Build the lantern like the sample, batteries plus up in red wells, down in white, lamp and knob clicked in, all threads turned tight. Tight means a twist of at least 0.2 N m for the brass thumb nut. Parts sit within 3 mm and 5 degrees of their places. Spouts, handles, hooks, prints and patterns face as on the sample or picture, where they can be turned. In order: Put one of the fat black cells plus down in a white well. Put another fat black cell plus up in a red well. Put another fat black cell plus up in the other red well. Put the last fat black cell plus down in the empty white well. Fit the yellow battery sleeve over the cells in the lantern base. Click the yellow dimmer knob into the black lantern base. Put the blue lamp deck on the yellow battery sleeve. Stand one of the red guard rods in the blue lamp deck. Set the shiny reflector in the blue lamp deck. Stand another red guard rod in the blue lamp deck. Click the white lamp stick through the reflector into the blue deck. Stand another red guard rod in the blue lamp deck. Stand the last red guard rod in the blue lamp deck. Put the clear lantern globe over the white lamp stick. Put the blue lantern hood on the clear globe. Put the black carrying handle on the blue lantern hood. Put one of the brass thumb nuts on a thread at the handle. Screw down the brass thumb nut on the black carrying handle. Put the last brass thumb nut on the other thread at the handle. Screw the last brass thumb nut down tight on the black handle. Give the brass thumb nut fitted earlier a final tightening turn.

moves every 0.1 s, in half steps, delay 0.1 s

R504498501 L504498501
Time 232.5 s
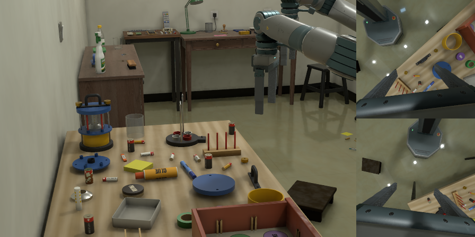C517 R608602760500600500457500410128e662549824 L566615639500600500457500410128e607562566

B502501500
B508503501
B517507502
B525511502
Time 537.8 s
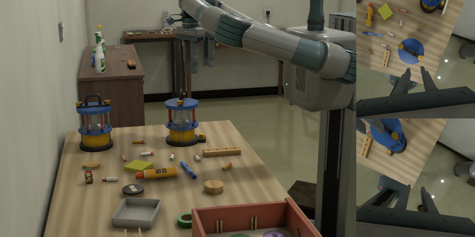C517 R529610788500600500456500590035e540556870 L512604739500600500444500583035e543555664

L656474429e547460400
L659486426e546474402
L646498432e542484413
L625512443e533494429
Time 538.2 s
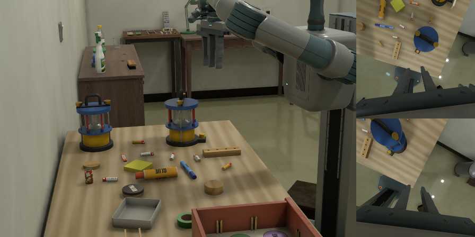C517 R529610788500600500456500590035e540556871 L535599728499600500444500583035e551546648

L590524460
L554530476
L528528489
hold
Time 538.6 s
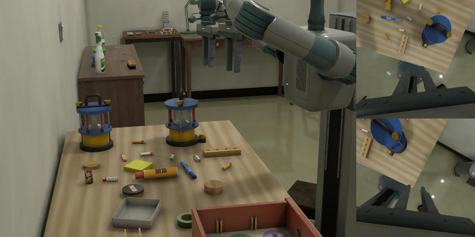C517 R529610788500600500456500590035e540556871 L549603721499600500444500583035e556545638

hold
L505502498
hold
hold
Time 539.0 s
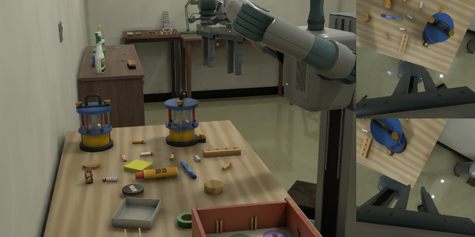C517 R529610788500600500456500590035e540556871 L550605721500600499444501583035e555546638

hold
hold
hold
hold
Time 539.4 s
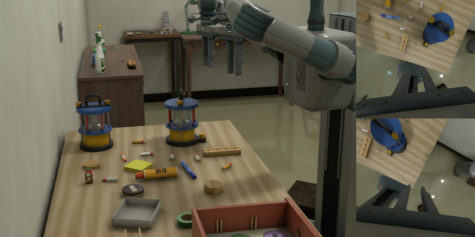C517 R529610788500600500456500590035e540556871 L550605721500600499444501583035e555546638

hold
hold
hold
hold
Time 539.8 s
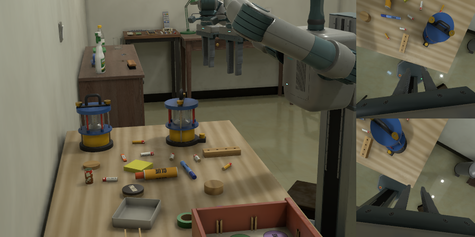C517 R529610788500600500456500590035e540556871 L550605721500600499444501583035e555546638

done
